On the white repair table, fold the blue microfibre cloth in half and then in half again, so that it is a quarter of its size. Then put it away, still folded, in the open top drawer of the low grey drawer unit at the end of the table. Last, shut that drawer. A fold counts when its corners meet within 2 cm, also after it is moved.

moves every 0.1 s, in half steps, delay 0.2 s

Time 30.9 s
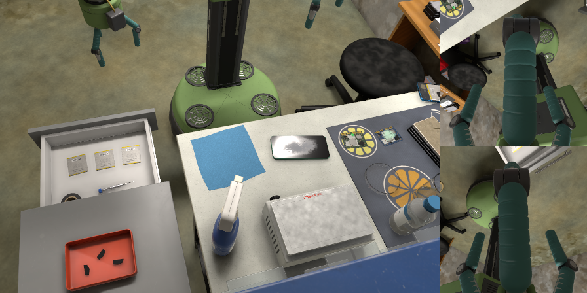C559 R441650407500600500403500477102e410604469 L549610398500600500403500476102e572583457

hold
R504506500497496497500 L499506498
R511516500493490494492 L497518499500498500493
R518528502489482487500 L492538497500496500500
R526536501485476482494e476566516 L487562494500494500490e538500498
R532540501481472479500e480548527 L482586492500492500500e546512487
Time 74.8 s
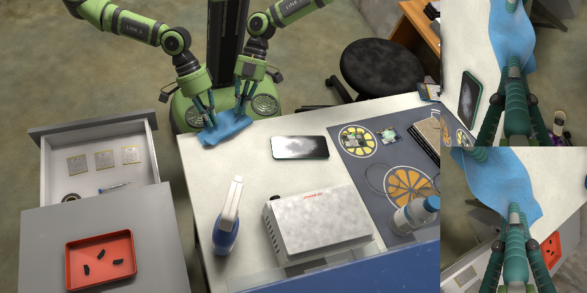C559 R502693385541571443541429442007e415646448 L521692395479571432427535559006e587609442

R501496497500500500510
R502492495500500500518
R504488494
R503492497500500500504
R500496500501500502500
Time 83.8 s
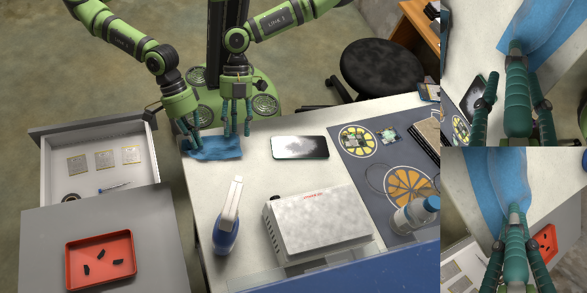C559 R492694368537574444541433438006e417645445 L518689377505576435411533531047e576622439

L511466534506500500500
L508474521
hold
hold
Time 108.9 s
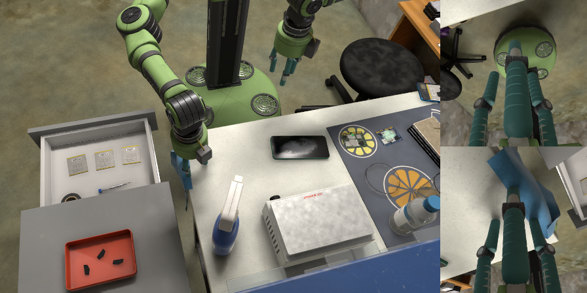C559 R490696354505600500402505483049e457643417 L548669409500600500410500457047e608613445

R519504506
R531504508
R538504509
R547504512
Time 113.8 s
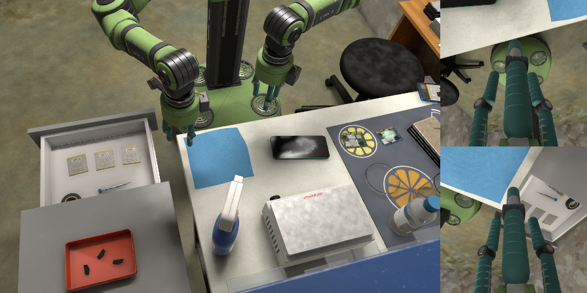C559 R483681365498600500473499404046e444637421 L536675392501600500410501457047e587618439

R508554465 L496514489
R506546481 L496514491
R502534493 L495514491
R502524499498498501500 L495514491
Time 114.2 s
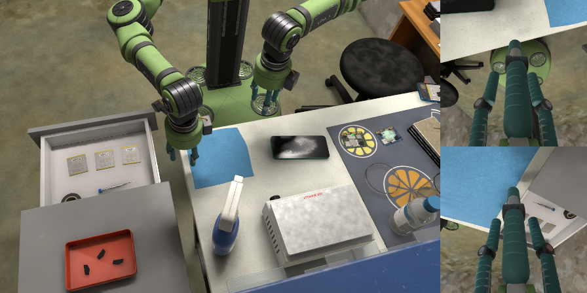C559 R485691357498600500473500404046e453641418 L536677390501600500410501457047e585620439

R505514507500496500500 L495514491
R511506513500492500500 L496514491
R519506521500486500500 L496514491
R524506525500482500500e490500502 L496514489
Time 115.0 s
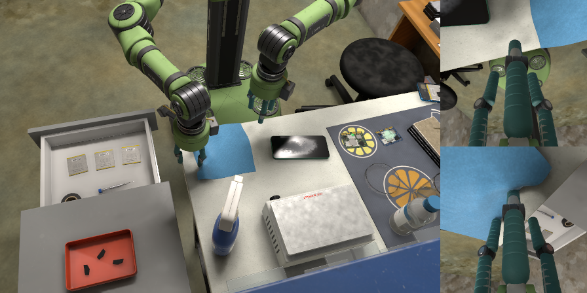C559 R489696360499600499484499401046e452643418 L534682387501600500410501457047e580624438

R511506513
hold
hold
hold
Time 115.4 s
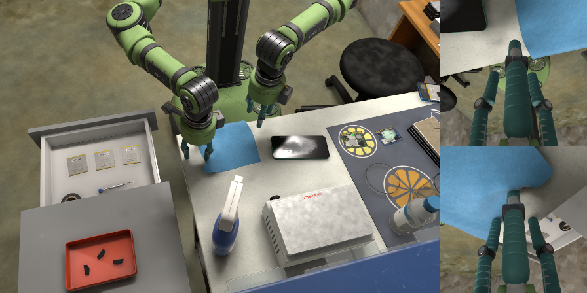C559 R493696363498600499492499400046e451643419 L533685386501600500410501457047e578625438

hold
hold
hold
hold
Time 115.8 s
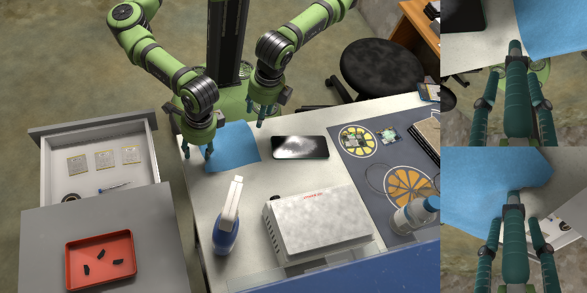C559 R493696363498600499492499400046e451643419 L533685386501600500410501457047e578625438

hold
L500510489499506498500
L498520479499510498500
R501506502 L498534467497518497500
L497542458495520498500
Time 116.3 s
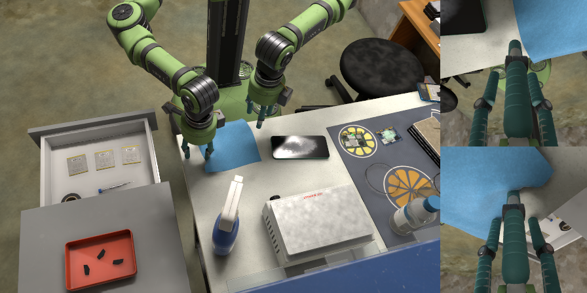C559 R493696363498600499492499400046e451643419 L533685385501600500409501458047e578626438

L497540465495518498500
L498534477497512499500
L500528489
L500524496
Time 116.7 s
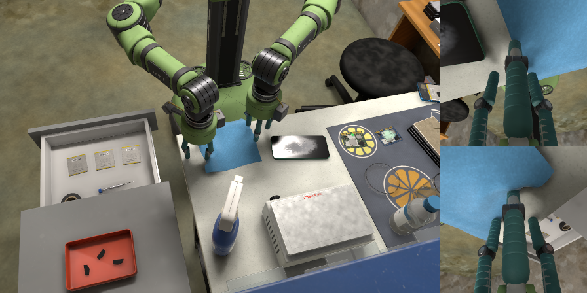C559 R493696363498600499492499400046e451643419 L533692379503600498405502469047e569631439

L499516498
hold
L499504503500496500500
L500504506501492502500
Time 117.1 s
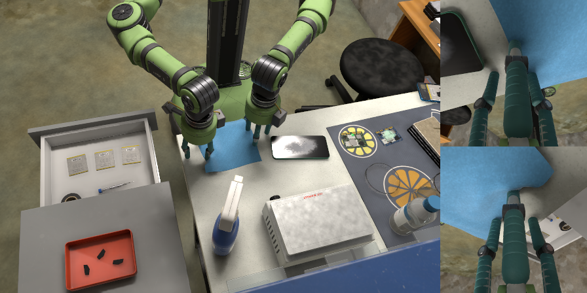C559 R493696363498600499492499400046e451643419 L533696378503600497404502471047e566634440

L500504511503490501500
L501504513503488501500
L499504513503488501500
L499504513503488501500
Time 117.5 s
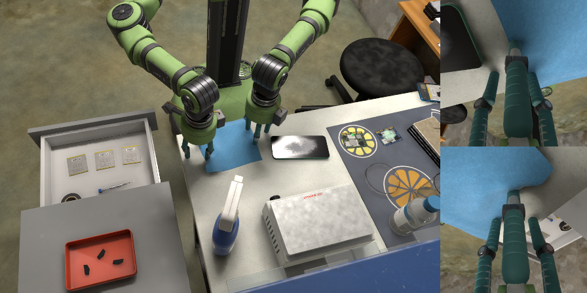C559 R493696363498600499492499400046e451643419 L533696379502600498406501466047e568633439

L499504513503488501500
L498504511504488500500e508492499
L499504509
L500504504502496499500
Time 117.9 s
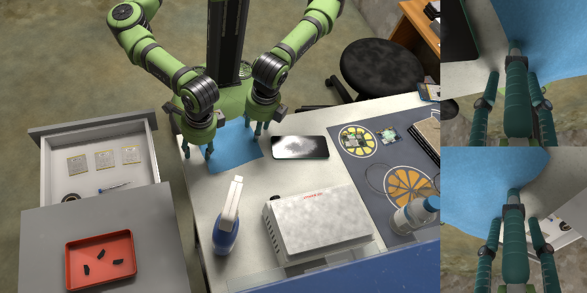C559 R493696363498600499492499400046e451643419 L532696382501600500409501459047e572633439

hold
L500504500
hold
hold
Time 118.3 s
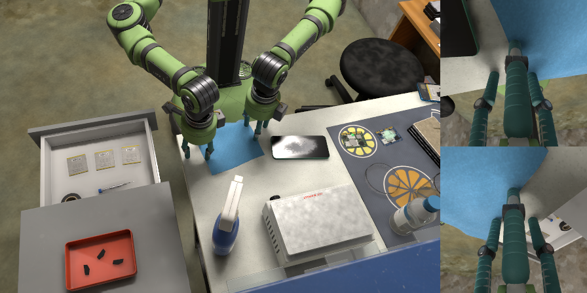C559 R493696363498600499492499400046e451643419 L532696382501600500410501457047e572632439

hold
hold
R503504501502500499490 L497504499500500500487
R505504502502500499490 L495504498500500500476
R508504503500500500490 L494504496
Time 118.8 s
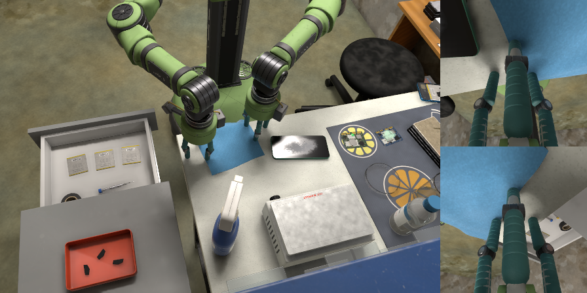C559 R493696363498600499492499400046e451643419 L532696382501600501410501457047e572632439

R508504503500500500490 L494504496501500497487
R508504503500500500490 L492504497
R506506504500500500490 L492504497500500500487
R508506503501500502490 L492506497
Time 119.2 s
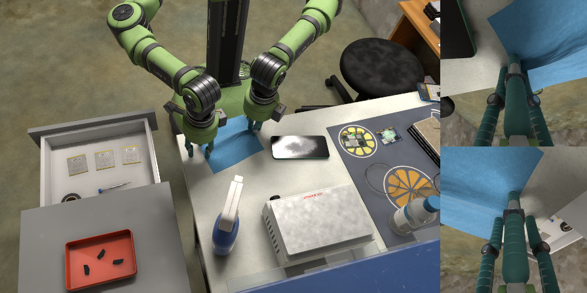C559 R494696364499600499492499400036e451644419 L531696382501600500410501457013e570632439

R508508503501500502490 L494506496
R505508502500500500490
R501506502500500500492
R498506501502500499494
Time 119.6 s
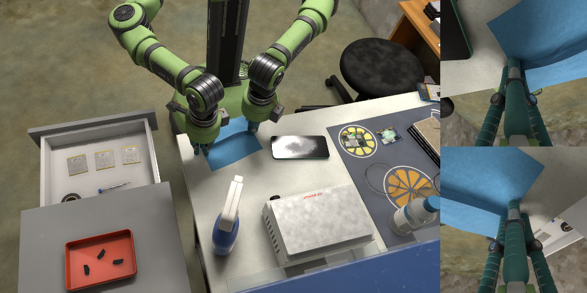C559 R495696365498600499492499400013e452644419 L530696381501600500410501457004e568633439

hold
hold
hold
R494480513500504500500 L495480510500502500500
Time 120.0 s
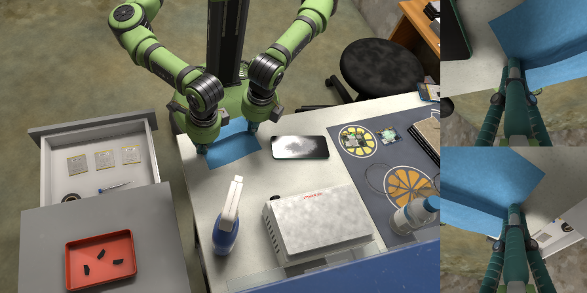C559 R495696365499600499493499400004e451644419 L530696381501600500410501457004e567633439

R491456527500506500500 L493456520500506500500
R488442541500508500500 L491442531500508500500
R486446553500510500500 L490446540502510499500
R484466560501510502500 L488466547502510499500
R480484565500510500500 L488482552502510499500
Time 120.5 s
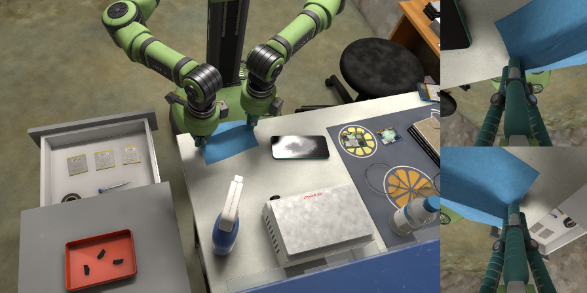C559 R494690369499600499490499401004e447642420 L529690384501600500408501460004e572629439

R477500579502510499500e442498533 L484496566500510500500e542482499
R474504594502512499500 L482502575500510500500e541484501
R476508595503512501500 L480508578500512500500e533486502
R479512581503512501500 L484512566503512501500
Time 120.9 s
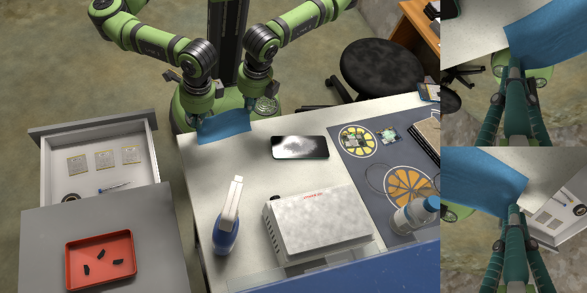C559 R491686381499600499483498401004e438641425 L527686394502600500406502466004e579624438

R486520548 L492522540503508501500
R496530519502504499500 L497530514
R502538495 L502538495
R507538480500498500500 L504538483500498500500
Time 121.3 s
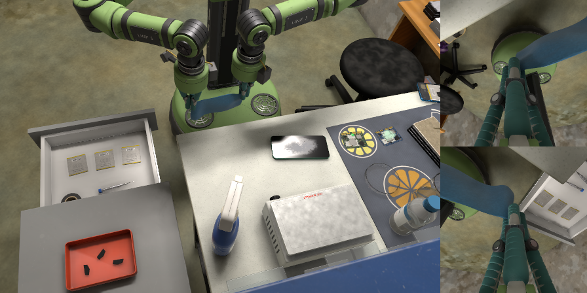C559 R487688396498600499476499403004e429642431 L524688406502600500404502472004e584623439

R512528463500492500500 L509528473500492500500
R518514451500484500500 L512514463500486500500
R525506431500480500500 L514504452500482500500
R530502416500480500500 L517502442498480501500
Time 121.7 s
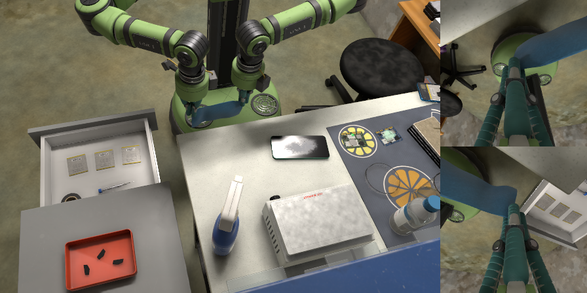C559 R488694393498600500478499403004e431644431 L525694404502600501404502471004e584627438

R534502404500480500500 L517502433498480501500
R534502399500480500500 L521502430498480501500
R536502403498480501500 L517502433500480500500
R531500413497480499500 L516502440499480498500
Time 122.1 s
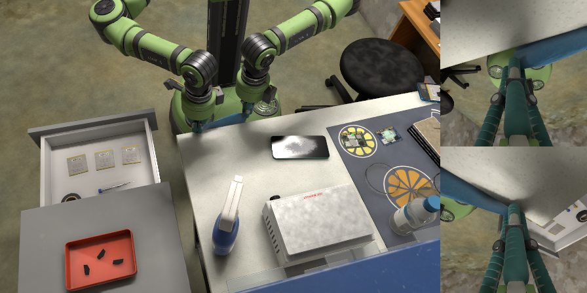C559 R493695379498600500490500401004e441645424 L527695394501600501409501459004e580629438

R525500431497480499500 L513502455499480498500
R516498451497482499500 L509500469497482499500
R509500473498488501500 L506500483
hold
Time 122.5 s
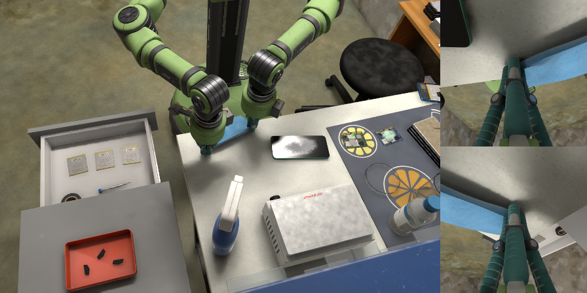C559 R499695362499600500503500400004e456643417 L530695383501600501415502448004e570633439

L501500497500498500500
hold
hold
hold
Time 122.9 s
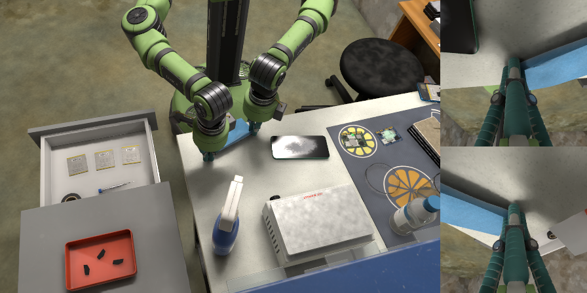C559 R500695359498600500508500400004e460643416 L531695380501600500417501444004e567633439

R501504497 L501504497
R502508495500500500507 L503508497500500500510
R503506492 L507508495500500500507
R504502488500500500517 L511504494500500500514
R503500486 L512502493
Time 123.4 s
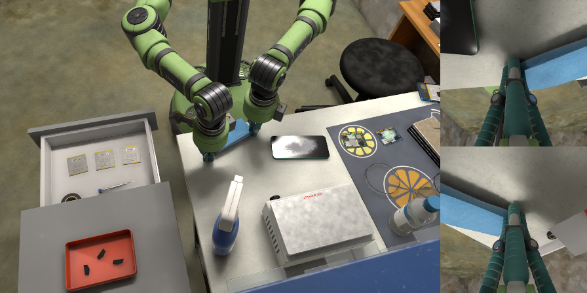C559 R500696359499600499508499400004e460643416 L531696380501600501418502443008e566634439

R501500485500500500527 L514502492500500500519
R501500487 L512502493
R501502487 L511502494
hold
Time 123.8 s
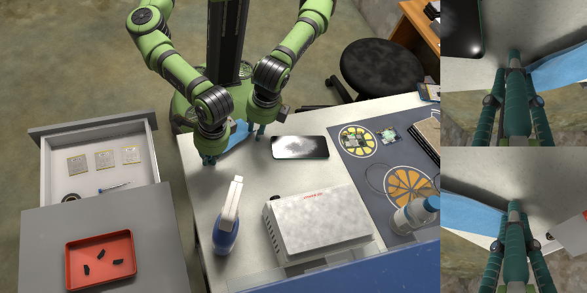C559 R500695356499600499508499400021e463642415 L533696379501600501418501443031e567634439

hold
hold
hold
R504496494 L504496494
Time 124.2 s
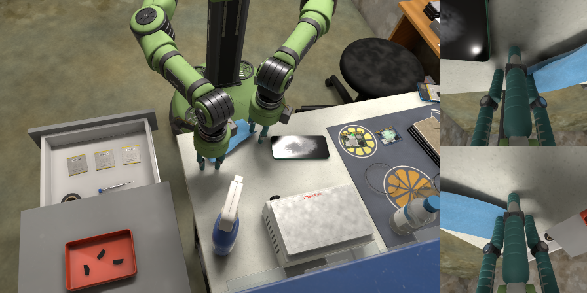C559 R500695355499600500508500400031e465642415 L535696378501600501418501443032e567634439

R507488491 L507488491
R507474489 L507470491
R504464494498500501503 L505456496
R504462500498496501500 L505452513500502500500
R507470508500494500500e494480500 L508458527500504500500e572458492
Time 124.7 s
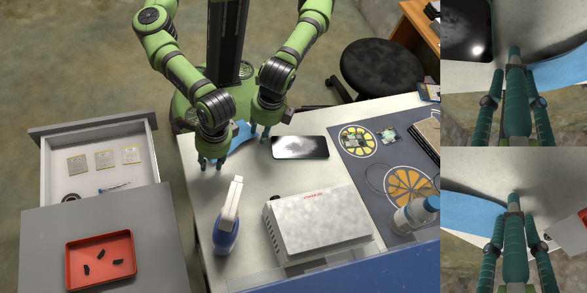C559 R501694354498600500508500400031e467641414 L535694377501600501418501443032e566633440

R508476510500492500505 L510462539500504500500
R513484517500486500500 L514460553500506500500
R516488526502480499500 L514454572501508502500
R519492533502474499505 L518450587501510502500
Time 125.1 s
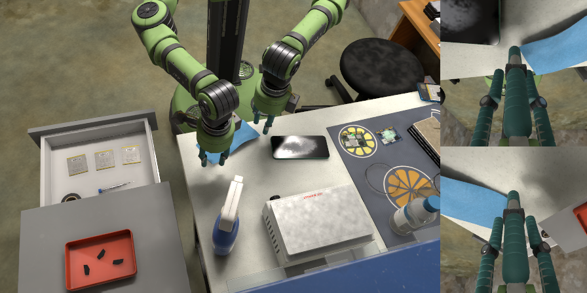C559 R502688354498600499511499401040e466637414 L537685381501600500417501445032e575626438

R523494538502470499500 L520448591501510502500
R525496542502468499505 L516454582501508502500e570460521
R525496542501468497500 L510466560500506500500
R525496542501468497505 L505480536500504500500
